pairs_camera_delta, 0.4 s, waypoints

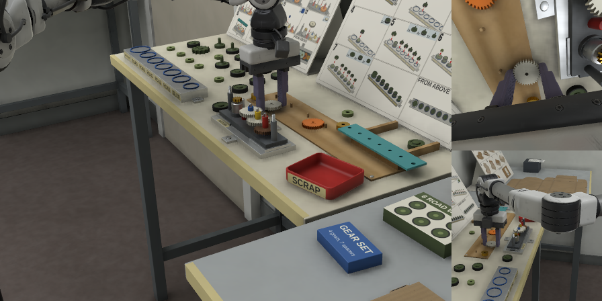R 92 -98 1319, 6 90 43, -90 23 -37, 39. Camera 508, -6 -90 -43

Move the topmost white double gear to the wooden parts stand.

position x=+0 y=+2 z=+1 grip=+11
